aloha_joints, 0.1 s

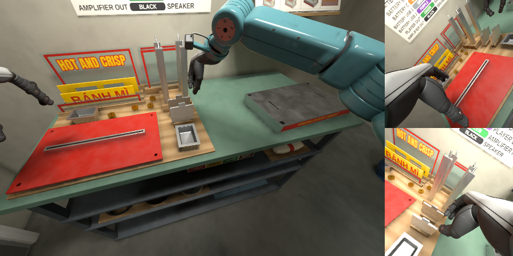R joints 116 17 -84 76 80 -69 52, 647 -4 168, -9 20 -98, 97 24 -4, 24, tips 15 27 124, 21 66 125, 4 67 125. L joints 138 86 -86 128 90 -90 42, 441 359 213, 0 0 -100, -100 0 0, 96, tips 15 12 123, 21 -106 124, 4 -106 125. Torso joints 167. Base. Head 0 45. Camera 214 0 401, 71 0 -70, 0 -100 0
[2.409, 1.495, -1.501, 2.232, 1.564, -1.572, 0.735, 1.00, 0.015, 0.012, 0.123, 0.021, -0.106, 0.124, 0.004, -0.106, 0.125, 2.029, 0.303, -1.472, 1.326, 1.392, -1.208, 0.907, 0.25, 0.015, 0.027, 0.124, 0.021, 0.066, 0.125, 0.004, 0.067, 0.125, 0.167, 0.000, 0.000, 0.000, 0.001, 0.780]

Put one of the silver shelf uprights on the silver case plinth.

[2.403, 1.495, -1.506, 2.232, 1.559, -1.566, 0.736, 1.00, 0.015, 0.012, 0.123, 0.021, -0.106, 0.124, 0.004, -0.106, 0.125, 1.973, 0.175, -1.482, 1.120, 1.387, -1.106, 0.818, 0.27, 0.015, 0.026, 0.124, 0.021, 0.068, 0.125, 0.004, 0.067, 0.126, 0.169, 0.000, 0.000, 0.000, 0.003, 0.779]
